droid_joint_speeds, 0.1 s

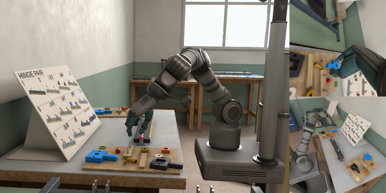R joints -20 34 57 77 -67 64 39, 409 415 101, 22 -24 -94, 75 67 0, 14, tips 13 20 104, 13 58 105, 5 36 62. Torso joints 402. Base. Camera 336 1143 327, 7 -98 -17, -100 -7 2

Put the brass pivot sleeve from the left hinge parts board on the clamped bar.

[0.26, -0.12, 0.18, 0.33, -0.07, -0.46, -0.72, 0.87, 0.000, 0.000, 0.000, 0.000, 0.000, 0.000, 0.000, 0.011, -0.003, 0.000, 0.000, 0.000, 0.00]
